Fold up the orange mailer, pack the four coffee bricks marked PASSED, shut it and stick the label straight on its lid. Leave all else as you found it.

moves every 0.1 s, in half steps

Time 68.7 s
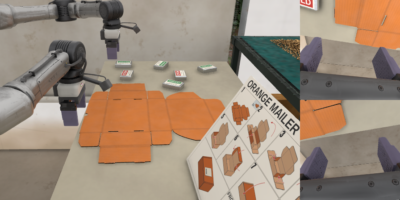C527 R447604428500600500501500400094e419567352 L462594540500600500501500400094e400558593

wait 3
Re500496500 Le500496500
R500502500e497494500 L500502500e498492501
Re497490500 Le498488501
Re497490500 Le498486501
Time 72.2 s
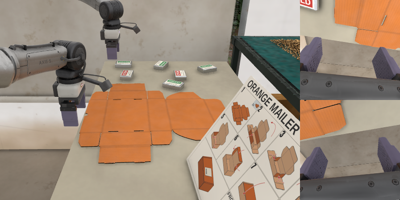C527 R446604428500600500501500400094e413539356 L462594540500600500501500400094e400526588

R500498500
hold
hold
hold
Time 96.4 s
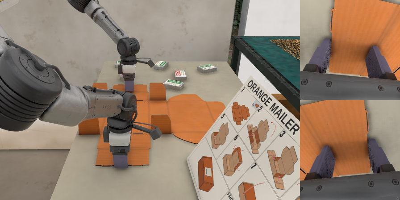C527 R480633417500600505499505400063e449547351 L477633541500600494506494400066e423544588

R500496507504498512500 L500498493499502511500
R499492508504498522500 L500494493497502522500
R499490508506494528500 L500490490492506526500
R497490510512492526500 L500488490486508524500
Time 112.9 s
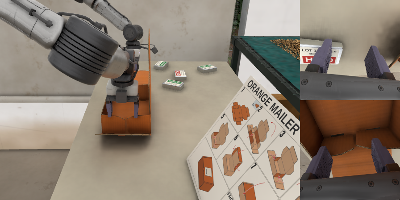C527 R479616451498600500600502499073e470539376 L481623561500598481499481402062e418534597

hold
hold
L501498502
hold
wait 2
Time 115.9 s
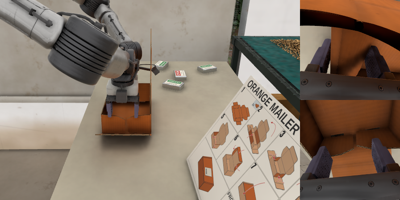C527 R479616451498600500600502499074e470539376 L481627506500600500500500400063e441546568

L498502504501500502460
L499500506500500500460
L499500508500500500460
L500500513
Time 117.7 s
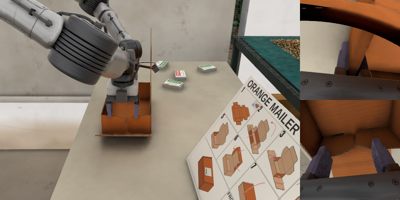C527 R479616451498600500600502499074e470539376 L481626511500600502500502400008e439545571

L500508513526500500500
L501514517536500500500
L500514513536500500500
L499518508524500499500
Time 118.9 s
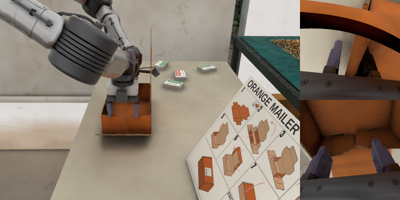C527 R479616451498600500600502499073e470539376 L482630514501597524500524403031e444546563

L496536505
hold
hold
L496536505
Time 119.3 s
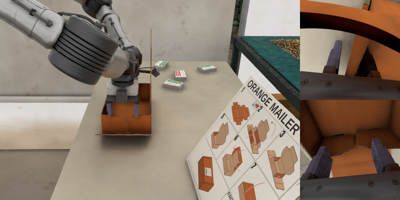C527 R479616451498600500600502499073e470539376 L482630513501597524500524403031e444546563

hold
hold
R504524495499500496503
hold
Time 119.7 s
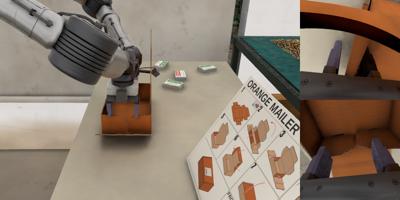C527 R479616451498600500600502499073e470539376 L482630513501597524500524403031e444546563

hold
hold
hold
hold
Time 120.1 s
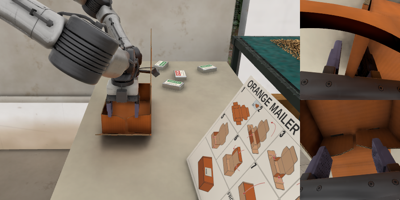C527 R479616451499600499600501500075e470539376 L482630513501597524500524403030e444546563

hold
hold
R500506490500506497486 L498512504498500501500
R499484483500512497500 L498494501494500502500
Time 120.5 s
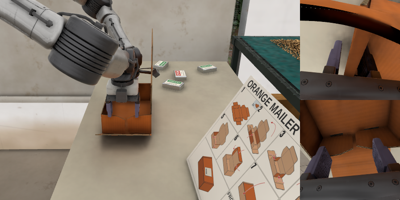C527 R479616450500600500600500498076e470539376 L482630513500597523500523403030e444546563

R498444471502522499500 L500486497483498501500
R496410462503534500500 L501486492472500499500
R500424437504552502500 L501494489467500500500
R500462412505568504500e458472406 L499504486470500500500
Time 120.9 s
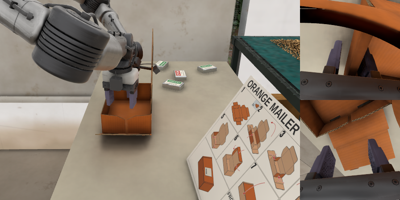C527 R479602443500600502597501476062e468533364 L482628512500600508500508400030e441545569

R499488394506576505500e444480402 L497514490
R502494395508576507500e437478402 L498520494493500500500
R505496395508576507500 L500524500
R505498398509576505500 L501522502
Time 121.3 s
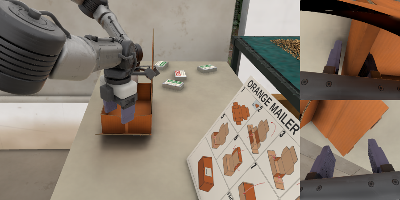C527 R479599419498600508565508425062e455528344 L482630511500600499500499400030e439547570

R505502398508576504500 L500522503
R504512404508574507500
R505544425508566507500
R506582452509556505500
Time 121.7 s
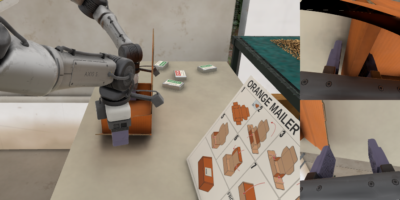C527 R480603403499599514526514404062e442525332 L482630511501600499500499400030e439547570

R506608478509544505500
R505608491506534505500e504544522
R505572496504520502500
R503526498501508502500
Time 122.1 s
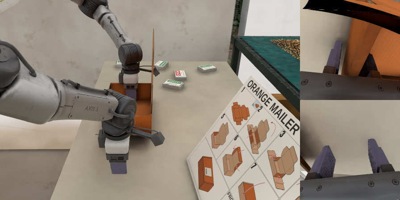C527 R481623400500598519501519402062e441533335 L482630511501600500500500400030e439547570

R500502497
hold
R499498506
R498488534504500499500
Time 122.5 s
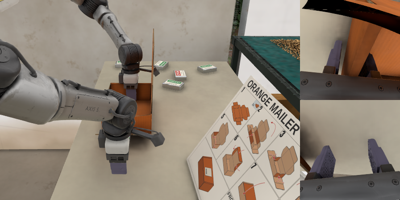C527 R481623400500598519500519402062e441533335 L482630511501600500500500400030e439547570

R497478565509500498500
R498472562
R499470541504500499500
R500462536500500500500
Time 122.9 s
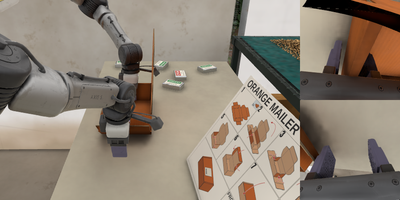C527 R481617412501597524500524403062e444535337 L482630511501600500500500400030e439547570

R501456550497500500500
R501454567493500500500
R501460573490500500500
R501468580490500500500e551512557
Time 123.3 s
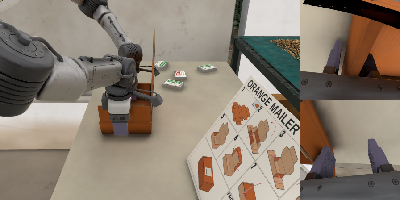C527 R481609424501598519500519402062e450536344 L482630511501600500500500400030e439547570

R499478584
R500488586
R501498583
R501510577
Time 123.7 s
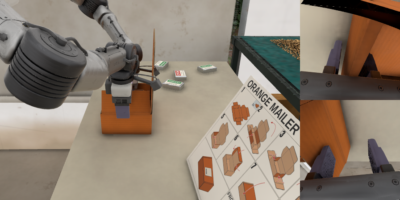C527 R481606443500599517500517401061e459540356 L482630511501600500500500400030e439547570

R500522568
R500534558
R499546548e512526551
R500558530493500500500
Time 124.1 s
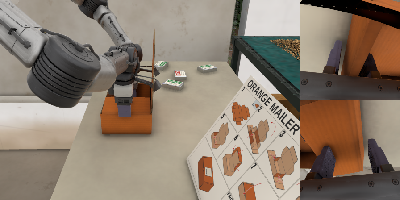C527 R481612453500599517499517401061e462546368 L482630511501600499500499400030e439547570

R501564514486500501500
R500570503477500500500
R499566498474500500500
R498544497482500499500
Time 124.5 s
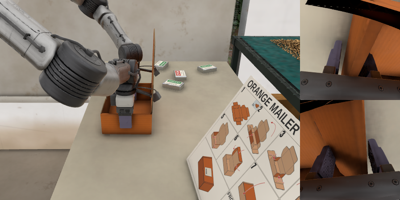C527 R481626455500600502500502400062e463551378 L482630511501600500500500400030e439547570

hold
hold
hold
R501500494498500501460
R501498492498500501460
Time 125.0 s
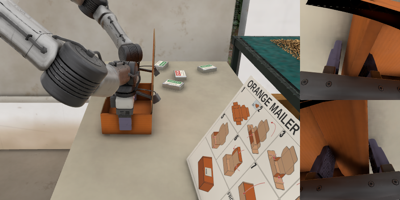C527 R481627455500600500499500400062e463552380 L482630511501600500500500400030e439547570

R500498487500500500460
R501500484
R499502483
R499502483
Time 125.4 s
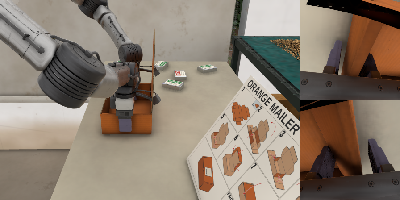C527 R481627453500600501500501400062e463552378 L482630511501600500500500400030e439547570

R499500483
R501500484497500500460
R501498489497500500460
R501496492500500500464
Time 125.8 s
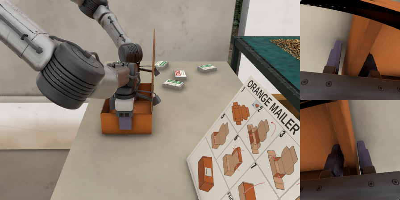C527 R481626452500600501500501400024e462551377 L482630511501600500500500400030e439547570

R500496490
hold
hold
hold
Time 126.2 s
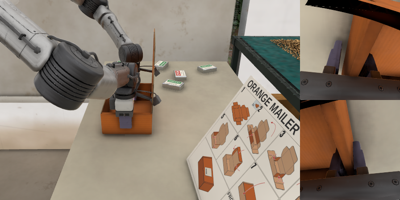C527 R481626450500600501499501400009e462551375 L482630511501600500500500400030e439547570

hold
hold
hold
hold
R500502500496500501521
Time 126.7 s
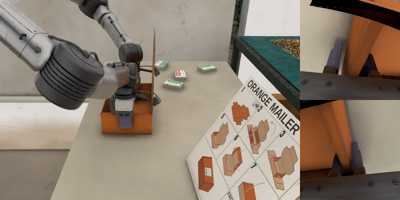C527 R481626450500600500499500400008e462551375 L482630511500600500500500400030e439547570

R499504496490500500500
R500506490482500499500
R500510487473500501500
R499510488467500500500e517496545
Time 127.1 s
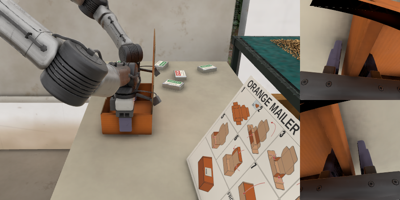C527 R481627448500599486500486401029e464551379 L482630511500600500500500400030e439547570

R499514488467500500500
R500518493480500500500
R499524496491500502500
R498526494
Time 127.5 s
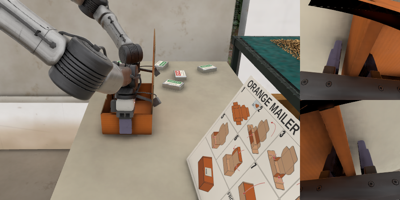C527 R481630447500597475500475403029e465552386 L482630511500600500500500400030e439547570

R498528494
R498528494
hold
hold
R498510494502500499500 L495504504501500502493
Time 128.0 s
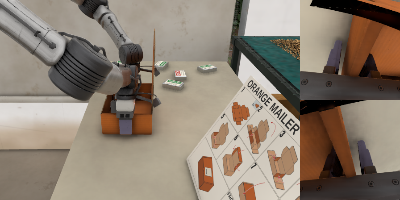C527 R481630447500597475500475403029e465552386 L482630511501600500500500400030e439547570

R498492497507500500500 L495486504
R498474504520500500500 L495468504
R500458510533500500500 L500452500e506470518
R503440510530500500500 L502430499e510460523
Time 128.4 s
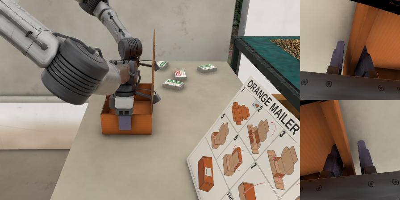C527 R481624448500600491500491400029e464550379 L482623511500600500500500400023e439544572

R502428509520500500500 L504412505497500500500e504454532
R499424516513500500500 L503416533481500502500e477454558
R495432526508500501500 L503432563464502505500
R491456557506500501500 L504452593448502508500
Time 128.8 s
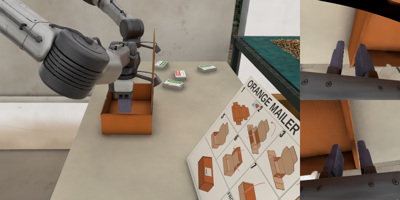C527 R480609452500600499500499400029e466545374 L482607519498599483499483401023e435535583

R488484585502500503500e523506569 L512464604439502506500
R486498599501500504500e521512590 L543474595442502510500
R487502598e515514592 L579478573449506512500
R491512580500500503500 L602482540459508512500
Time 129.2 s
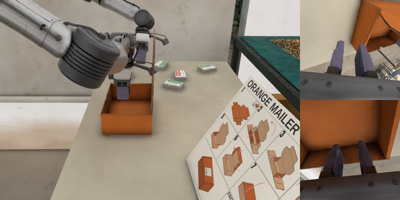C527 R478609472498600500500500400029e469547390 L493601537490584447499447415023e426533592

R492524565 L601488523469508512500
R491542547 L587494498477508510500
R495562526 L572500472482508509500
R499576508 L546506439489506509500
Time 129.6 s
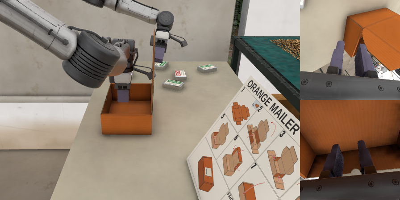C527 R477619480497600500499500400029e468552401 L510600536482574435500434425023e440538576

R500578500 L516514412495506506500
R497562500e485520514 L496514420
R497532500 L493508458
L498502491
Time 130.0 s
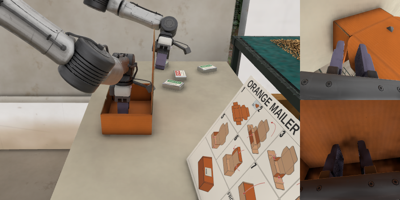C527 R476629480497600500500500400029e464556404 L510602523479572434500433426023e445540568

hold
hold
hold
hold
L500502500
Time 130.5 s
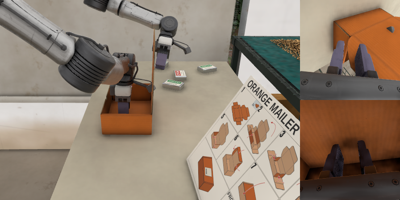C527 R476629480497600500500500400029e464556404 L510602523479573434499433426023e445540568

L499502498
hold
hold
hold
R500518500500500500494 L493500500
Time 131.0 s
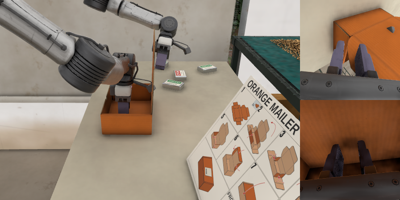C527 R476629480497600500500500400029e464556404 L510602523479573434499433426023e444541568

R502534499 L486498498501500502500
R500542500 L482500499
R500534500 L482500499500500500500e486494521
R500528500501500502500 L474500502500494493500
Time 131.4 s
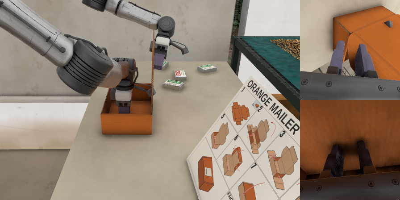C527 R477633480498600500499500400024e463558405 L507602522479573435500433426023e442540571

L464498505501486484500
L450500498500482480500
L445498484499482478500
L451496469499482478500
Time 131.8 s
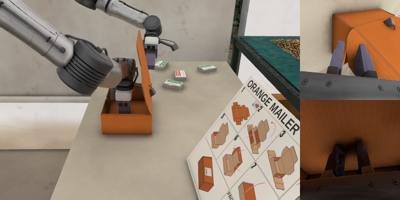C527 R477633480498600500499500400024e463558405 L499602522496575433500433425023e430541584

L457496457500480480500
L456500443500480480500
L456502436499482478500e475500520
L469504440499482478500
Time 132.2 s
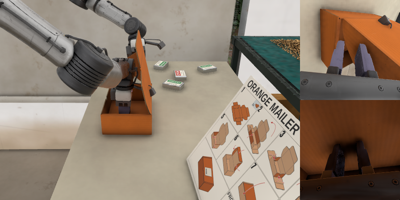C527 R477633480498600500499500400024e463558405 L490602512517574435500434425023e422541590

L487502447499482478500
L495500454498490484500
L501500484
R499522498 L504496522
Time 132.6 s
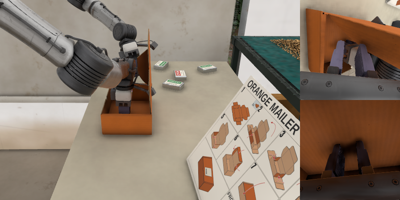C527 R477633480498600500499500400024e463558405 L489602505530571436500433426023e421542590

R499516498 L509494548500504503500
R499500498 L521492570504504505500
R499476498 L522492571509504505500
R499428498e522468483 L489498544515502503500
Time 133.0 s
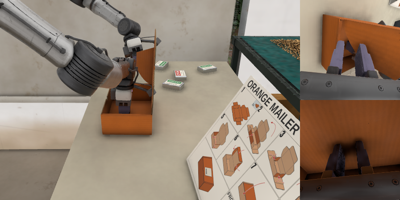C527 R477632480497600500499500400023e463558404 L492600516527573438500435424023e420539594

R501386494e535450470 L445506514521500501500
R504378472506500501500e532448443 L418512495524500499500
R503396445514500502500e518458408 L415512488527500499500
R508434408524500502500e493468369 L432514467532502506500
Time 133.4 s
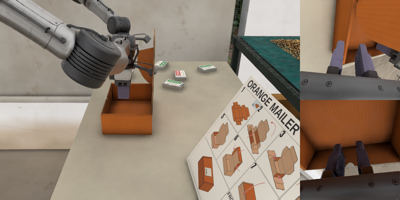C527 R477609475497600505500505400023e469548393 L478602518527583450499449414023e415536598

R511468380530500502500e467476343 L455516441539504511500
R515490365531500501500e446478335 L479516423541506514500
R513492363533500500500e434470339 L491516416541506517500
R513490369536500500500 L499518417539504518500
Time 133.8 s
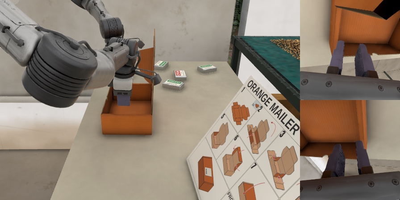C527 R480605450496596526499526403023e460543361 L472605504518595474500474404023e427541586

R517490371534498502500 L503522419536504520500e591522392
R539488384534498504500 L512530420529504521500e580518391
R569486406536496508500 L518536425520502520500e564518393
R602486439536494510500 L523544434515502516500
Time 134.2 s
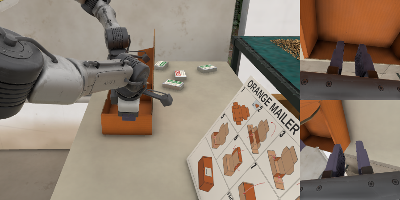C527 R488602426493587549500549413023e447535340 L474611488503600494500494400023e444546565

R618486467533490513500 L520552447511502514500
R606492504527490512500 L511562469507502510500
R581498536523490510500 L505568486
R537508575513492507500 L499572498
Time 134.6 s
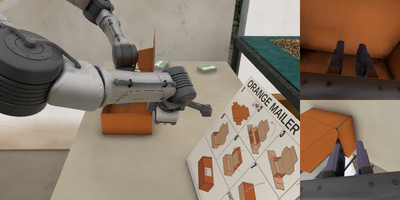C527 R509600424483574565500566424023e454539350 L477623480496600500499500400023e447551551

R505514592504496505500 L497570502
R486510567500498503500 L498556501
R482504526 L500538500
R486502501 L500518497
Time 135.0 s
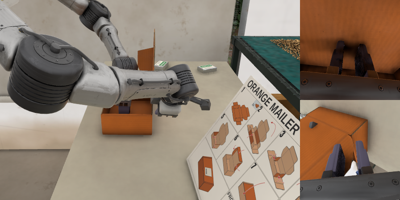C527 R508602437479572566500567426023e457543357 L477633480496600500499500400023e444556547

hold
hold
R500498497
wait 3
R501498494
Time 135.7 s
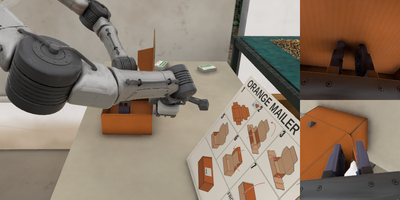C527 R508602437479572566500567426023e457543357 L477633480497600500499500400023e444556548

hold
hold
hold
R498500497 L503522498
R492500496499502498500 L505528496
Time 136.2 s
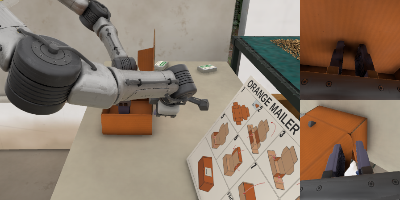C527 R508602437479572566500567426023e457543357 L477633480497600500499500400023e444556548

R478500494498508491500
R465498494499514486500e473488455
R453498501500516480500 L503528498
R450496513500518480500
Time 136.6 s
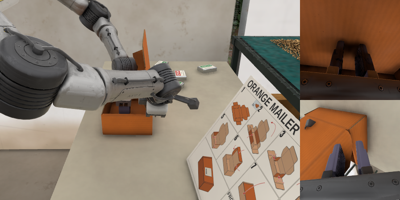C527 R501602437492574566500567425023e452541349 L477633480498600500499500400023e444556547

R453496531500520480500
R459496545500520477500
R457500556500518477500
R456500561501518479500
